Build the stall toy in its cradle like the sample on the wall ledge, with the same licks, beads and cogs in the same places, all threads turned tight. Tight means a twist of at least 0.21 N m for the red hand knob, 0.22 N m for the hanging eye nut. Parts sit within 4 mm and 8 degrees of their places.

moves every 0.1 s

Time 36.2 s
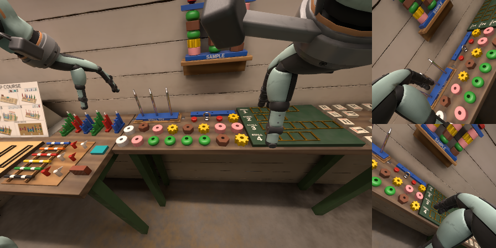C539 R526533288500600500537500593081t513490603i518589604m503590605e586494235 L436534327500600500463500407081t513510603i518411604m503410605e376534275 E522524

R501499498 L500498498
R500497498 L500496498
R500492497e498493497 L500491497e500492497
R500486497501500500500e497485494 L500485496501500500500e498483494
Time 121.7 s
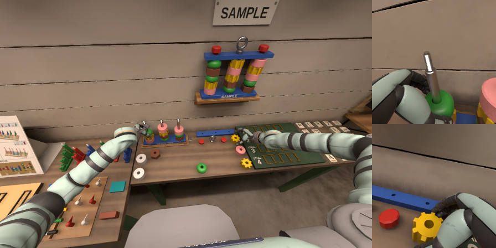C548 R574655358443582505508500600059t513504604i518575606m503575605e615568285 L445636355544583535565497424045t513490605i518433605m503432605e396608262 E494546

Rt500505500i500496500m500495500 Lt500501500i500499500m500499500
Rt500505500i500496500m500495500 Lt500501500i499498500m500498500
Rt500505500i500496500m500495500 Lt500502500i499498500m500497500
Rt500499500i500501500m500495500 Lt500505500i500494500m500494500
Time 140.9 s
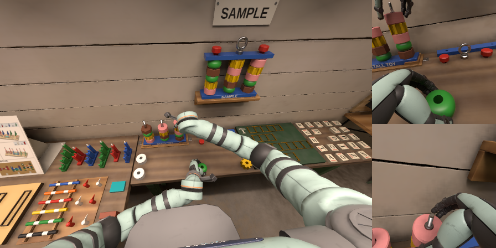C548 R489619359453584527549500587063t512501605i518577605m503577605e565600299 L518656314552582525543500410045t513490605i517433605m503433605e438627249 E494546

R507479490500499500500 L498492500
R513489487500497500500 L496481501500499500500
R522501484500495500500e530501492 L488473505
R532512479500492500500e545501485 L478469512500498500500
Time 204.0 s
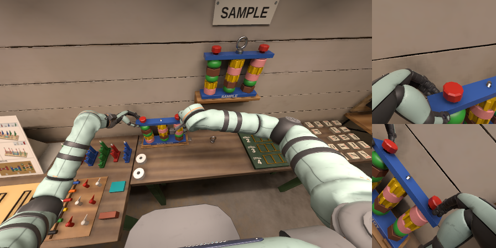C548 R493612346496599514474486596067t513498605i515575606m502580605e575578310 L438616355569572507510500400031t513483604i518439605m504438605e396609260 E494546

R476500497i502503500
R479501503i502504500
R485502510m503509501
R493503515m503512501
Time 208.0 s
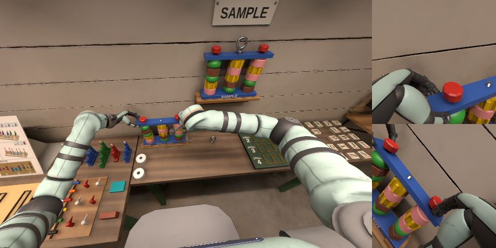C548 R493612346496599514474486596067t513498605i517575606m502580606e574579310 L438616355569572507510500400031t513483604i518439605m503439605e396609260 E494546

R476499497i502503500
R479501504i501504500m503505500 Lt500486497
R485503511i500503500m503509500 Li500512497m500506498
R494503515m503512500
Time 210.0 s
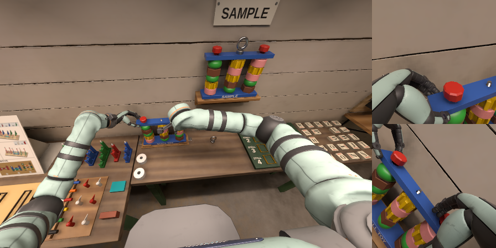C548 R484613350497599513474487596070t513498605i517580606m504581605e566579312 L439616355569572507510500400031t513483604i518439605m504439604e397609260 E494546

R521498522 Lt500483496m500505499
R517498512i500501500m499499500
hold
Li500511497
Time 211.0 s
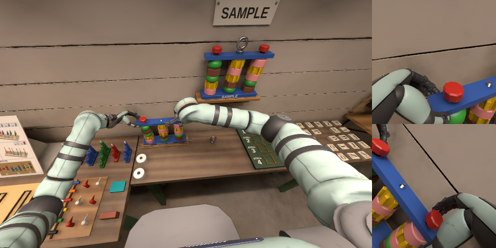C548 R489613356496599513473486595073t513496605i518583605m504582605e570578311 L438616355569572507510500400031t513483604i518440605m504439605e396609260 E494546

Rt500493499i502507499m502507500
Rt500494499m502507500
Ri501502499
hold
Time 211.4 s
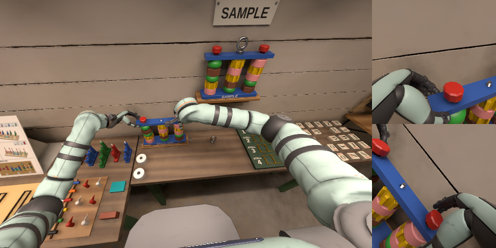C548 R489613356496599513473486595081t512490603i520589604m506590605e570578311 L438616355569572507510500400031t513483604i518440605m504439605e396609260 E494546

Ri500501500
hold
R501498499t500508501i500491501m500496500
R501498501499497499500t500514501i500485501m500490500 Lt500485496i499510498m500504499
R500497503498494499500t500515501i500487500m500488500
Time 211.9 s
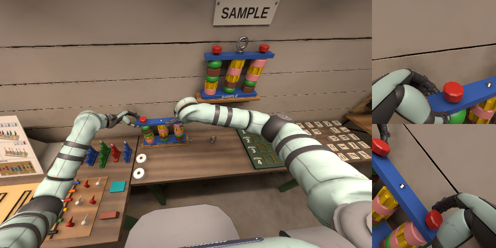C548 R489613356497599513472487595073t513497604i520580605m506585605e570577311 L438616355569572507510500400031t513483604i518440605m504439605e396609260 E494546

R499497503498493499500t500512500i500489500m500488500e503492502
R500497503498492499500t500512500i500489500m500488500 Li499511498
R500497504498493499500t500506500i500495500m500488500
R500497503498493499500t500505500i500495500m500495500
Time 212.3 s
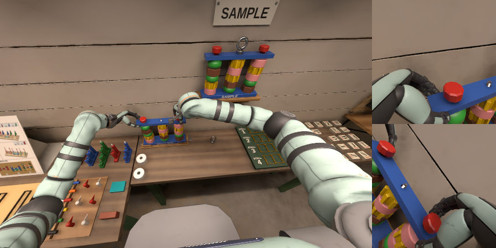C548 R489612358497600509461491592045t513511605i520568605m506570605e571574312 L438616355569572507510500400031t513483604i517439605m504439605e396609260 E494546

R500497503498493499500t500503500i500501500m500495500
R500497503498493499500t500506500i500497500m500498500
R499497502499493500500t500499500i500499500m500499500
R500497501499493500500t500504500i500497500m500497500 Lt501486497i500510497
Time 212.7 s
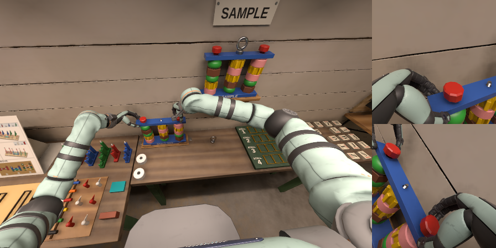C548 R488611359498600506451494587038t513515605i520566605m506566605e572573312 L438616355569572507510500400031t513483604i517439605m504439605e396609260 E494546

R500498500498493499500t500499500i500499500m500499500
R500498500498493499500
R500499500498493499500
R501499499498493499500 Lt500484497i499511498
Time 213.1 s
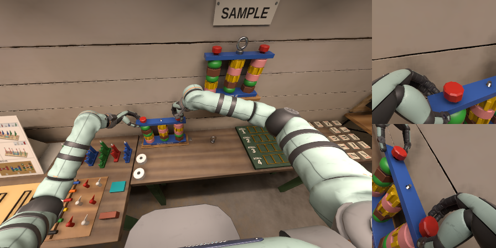C548 R488611360499600503442497581038t513514605i520565605m506565605e572572313 L438616355569572507510500400031t513483604i518440605m504439605e396609260 E494546

R501499499498493499500
R500498499498494499500
R500498499499496499500
Lt501486497
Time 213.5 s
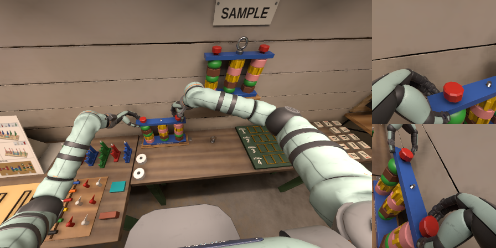C548 R488611359500600500435500576038t512514605i520565605m506565605e572571313 L438616355569572507510500400031t513483604i517439605m504439605e396609260 E494546

hold
Lt500487497i500510498m500503499
Rt500504500i500496500m500496500 Li500509498
Rt500509500i500490500m500490500 Lt500488497
Rt500510500 Lt500487497
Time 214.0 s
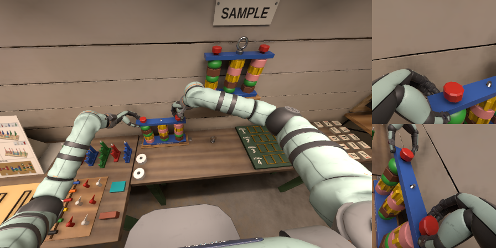C548 R489611360500600500435500576028t513519605i520560606m506559606e572571313 L438616355569572507510500400032t513483604i518439605m504439605e396609260 E494546

Rt501509498i500496499m500496498 Lt500486497i499510497m500504499
Rt502520493i499491497m499492495 Lt501483496i499513497m500506499
R501499498t504532487i498485495m499486493 Lt501482496
Rt504531487 Lm500506499
Rt504532487i497482495m499483494 Lt501483496
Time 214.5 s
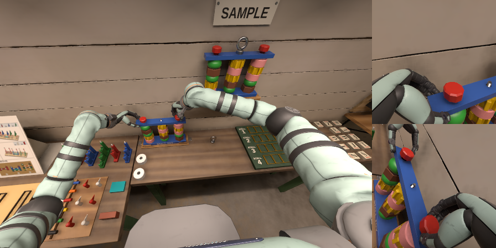C548 R489612359500600500435500576024t512522604i520559605m505558604e572571313 L438616355569572507510500400031t513483604i517440605m504439605e396609260 E494546

Ri497481494 Lt500484497i500512498
Rt504531486 Lt500485497i500511498m500505499
Rt505532486i498482494 Lt500486497i499510498
Lt500487498i499509498m500504499
Lt500489498i499508498
R500498499500506500500 Lt500491498i500507498m500503499
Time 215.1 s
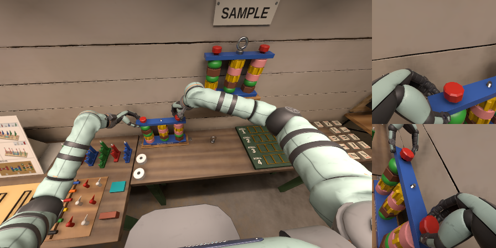C548 R489612359500600500435500576024t512522604i520559605m504558605e572571313 L438616355569572507510500400031t513484604i517440605m504439605e396609260 E494546

R500498499500523500500
R501498499500538500500
R500498499500544500500 Lt500487498i499509498m500504499
R500498499500540500500 Lt500484497i499511498m500505499
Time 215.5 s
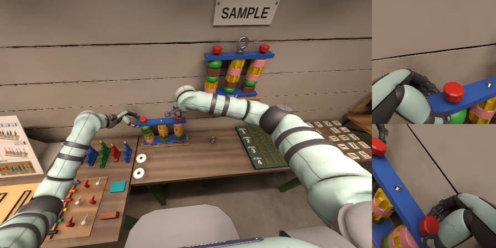C548 R489612359500600500477500597024t511522604i520558605m504558605e566570314 L438616355569572507510500400032t513484604i518440605m504439605e396609260 E494546

R501498499501523500500 Lt500483496i499512497
Lt500484497
Lt500486497i500510498
Lt500487497
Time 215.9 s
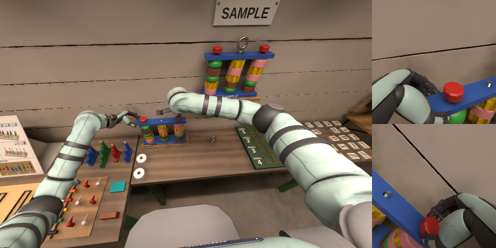C548 R488612359500600501497499600023t508522604i521558605m504558605e562570315 L438616355569572507510500400031t513483604i517440605m504439605e397609260 E494546

R502498500499506500500t510532486 Lt500488498i500509498m500504499
R502498500499524500500
R502498499500534500500 Lt499489498i499508498
R501498499501522500500t511533486
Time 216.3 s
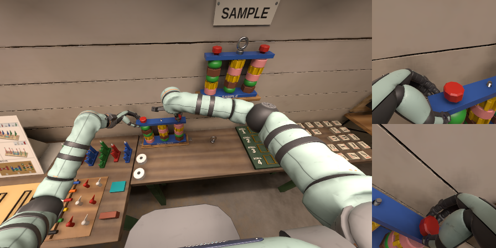C548 R489612359500600500525500597022t506522604i521557605m504557605e555569315 L438616355569572507510500400031t513484604i518440605m504439605e396609260 E494546

Lm500503499
R502497499500502500500t515532485i496483494
Lm500504499
Lt500488498i500509498
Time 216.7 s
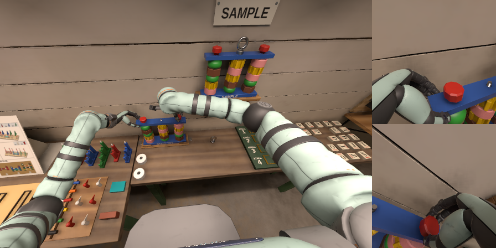C548 R488612359500600500531500595022t506523603i522557605m504557605e553568315 L438616355569572507510500400032t513483604i517440605m504439605e396609260 E494546

R502497499500498500500t511522493i497488497m501490496
R502498500500489500500t503505499i499497499m500497499e509497501
R501498500500483500500t499499500i500501500m500501500
R501498499499487501500t499499500i500501500m500501500
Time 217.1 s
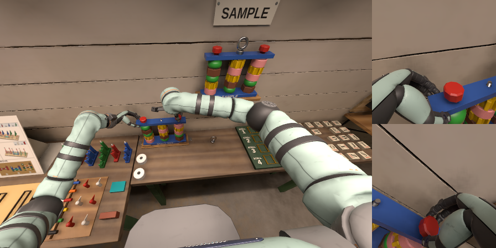C548 R489612360501600501517499599025t507520604i522558605m504557605e557568315 L438616355569572507510500400031t513483604i518440605m504439605e396609260 E494546

R501498499499490501500t499500500i500502500m500502500
R500498499500479500500t499499500i500502500m500503500
R500498499500466500500t501493500i499507500m500507500
R501498499500461500500t505493500i499506500m501506500
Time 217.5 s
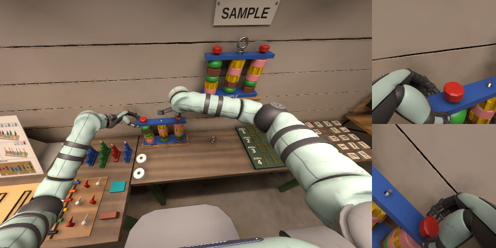C548 R489611359500600500485501599032t506517604i522562605m504562605e564569315 L438616355569572507510500400032t513484605i518440605m504439605e397609260 E494546

R502498499500466500500t505495500i499503500m501503500
R501499499500481501500t504499500i499500500
R500499499500494501500t503501500
hold
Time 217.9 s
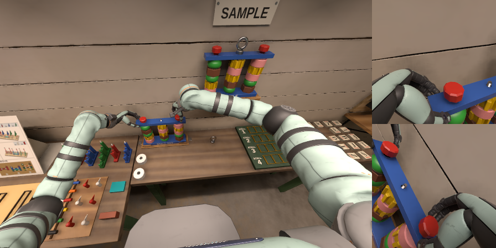C548 R488611360500600500454500589039t511513604i520565605m505565605e569570314 L438616355569572507510500400031t513484604i518440605m504439605e396609260 E494546

hold
hold
R501498499i500499500m501499500
Rt500506500i500493500m501493500
Rt500511500i500488500m500488500
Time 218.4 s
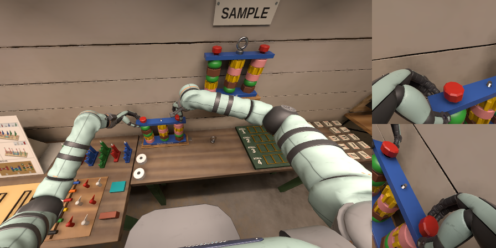C548 R489611360500600500454500589032t513517604i520561605m506561605e570570314 L438616355569572507510500400032t513484604i518440605m504439605e396609260 E494546

Rt500511500i500489500
Rt501500500i499499499m500499499
Rt501513496i498494497m500494496
Rt503526491i498487496m499488494
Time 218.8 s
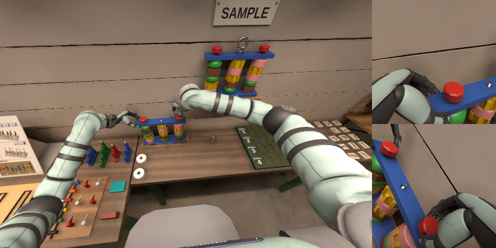C548 R489611360500600500454500589026t513520604i520559605m505558605e570570313 L438616355569572507510500400032t513484605i518440605m504439605e396609260 E494546

Rt503532487i498483495m499484493
Rt503530488
Rt503532487i497482494m500483493
hold
Rm500484494
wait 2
R500498498500522500500
R500498498500540500500
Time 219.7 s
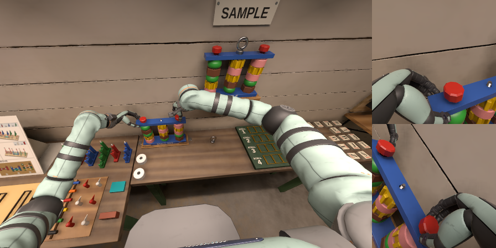C548 R488612359500600499466500594024t511521604i521558605m505557605e567570314 L438616355569572507510500400032t513484605i518440605m504439605e396609260 E494546

R501498499501530500500
hold
Rt513531487m499483493
hold
